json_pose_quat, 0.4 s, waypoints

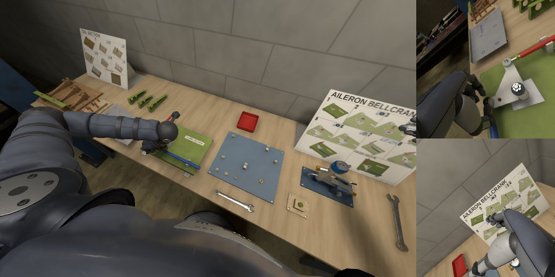R 462 -384 358, 58 69 -43, 63 -72 -29, 96, tips 15 -12 123, 21 106 124, 4 106 125, -13 107 122, -28 104 102. L 367 340 43, 1 0 -100, 1 -100 0, 10, tips 18 -29 106, 18 -64 108, 7 -44 74, -10 -40 66, -21 -39 59. Base. Head 17 56. Camera 119 20 614, 54 16 -83, 29 -96 0
{"right": {"position": [0.462, -0.384, 0.358], "rotation": [0.301, -0.816, -0.225, -0.440], "gripper": 0.096, "thumb": [0.015, -0.012, 0.123], "index": [0.021, 0.106, 0.124], "middle": [0.004, 0.106, 0.125], "ring": [-0.013, 0.107, 0.122], "little": [-0.028, 0.104, 0.102]}, "left": {"position": [0.367, 0.340, 0.043], "rotation": [0.001, -1.000, -0.005, -0.004], "gripper": 0.010, "thumb": [0.018, -0.029, 0.106], "index": [0.018, -0.064, 0.108], "middle": [0.007, -0.044, 0.074], "ring": [-0.010, -0.040, 0.066], "little": [-0.021, -0.039, 0.059]}, "base": [0.000, 0.000, 0.000], "head": [0.293, 0.972]}

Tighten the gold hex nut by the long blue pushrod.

{"right": {"position": [0.462, -0.384, 0.359]}, "left": {"position": [0.367, 0.339, 0.043], "rotation": [0.001, -1.000, -0.003, -0.002], "gripper": 0.002, "thumb": [0.017, -0.034, 0.106], "index": [0.018, -0.059, 0.108]}}
